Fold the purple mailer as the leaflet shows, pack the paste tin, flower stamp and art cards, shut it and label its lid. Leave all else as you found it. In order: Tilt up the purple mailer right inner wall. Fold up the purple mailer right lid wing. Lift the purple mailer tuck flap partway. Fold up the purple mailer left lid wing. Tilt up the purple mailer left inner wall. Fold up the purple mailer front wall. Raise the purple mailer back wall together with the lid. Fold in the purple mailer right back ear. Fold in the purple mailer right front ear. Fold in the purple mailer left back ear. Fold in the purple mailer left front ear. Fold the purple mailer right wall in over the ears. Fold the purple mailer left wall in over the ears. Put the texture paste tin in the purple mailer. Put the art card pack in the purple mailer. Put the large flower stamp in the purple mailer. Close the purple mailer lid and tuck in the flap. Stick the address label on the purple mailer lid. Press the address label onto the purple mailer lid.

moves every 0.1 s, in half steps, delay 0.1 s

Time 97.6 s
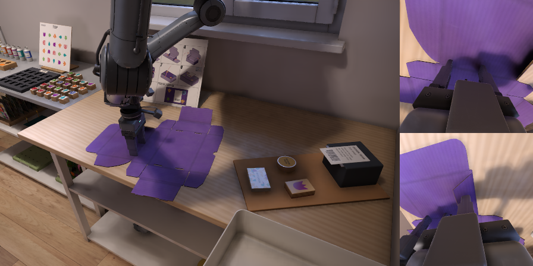C534 R432649491497599489528512595000e508551521 L442654457500600500520500598064e464553385

R498528493497500501500
R499518497497500501500
R501502503
R503480510
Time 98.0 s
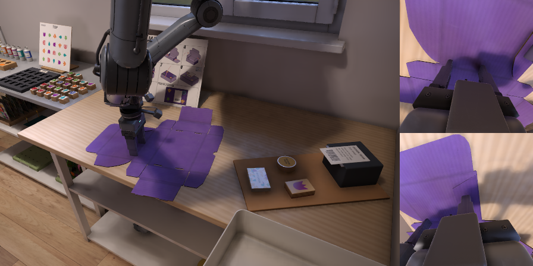C534 R432653489496599487528514595000e505552520 L442654457500600500520500598064e464553385

R506458519502500501500
R508450526509500499500
R508452526514500497500
R505454521517500495500
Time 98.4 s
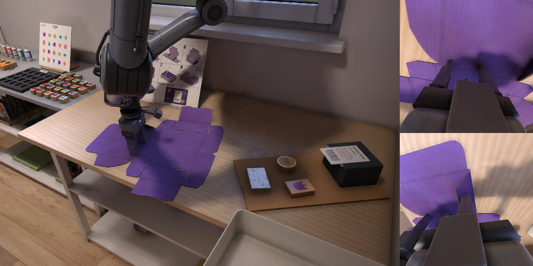C534 R433645493497600491528510595000e510550522 L442654457500600500520500598064e464553384

R501458515517496495500
R478468507511470498500
R452480504506444500500e441510515
R440492502504432499500e426510518
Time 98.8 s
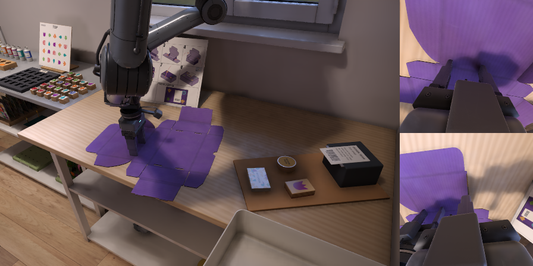C534 R430637495499600500513500599000e509550524 L442654457500600500520500598064e464553385

R439502497502430501500e419506519
R441512492500430500500
R443516492502432501500
R443518492502432501500
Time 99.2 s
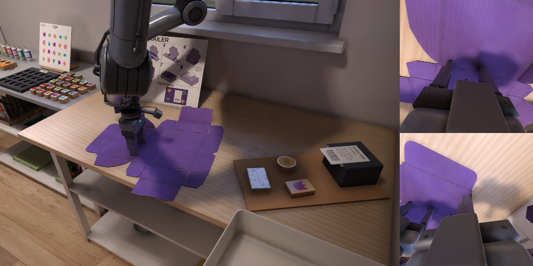C534 R417638494498600502461498592000e492551528 L442654457500600500520500598064e464553385

R443520492502432501500
R443520488502432501500
R445522487502430501500
R449524482501430503500
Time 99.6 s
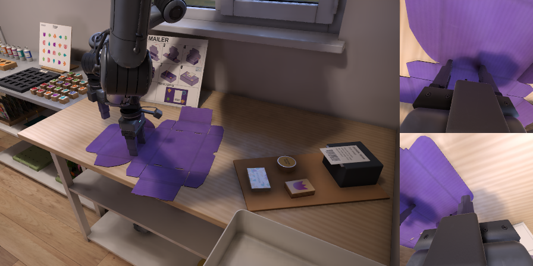C534 R404642492497600502420496560000e473549531 L442654457500600500520500598064e464553385

R458530476501434503500
R474542478502452501500
R486548484500472500500
R496538494500488500500
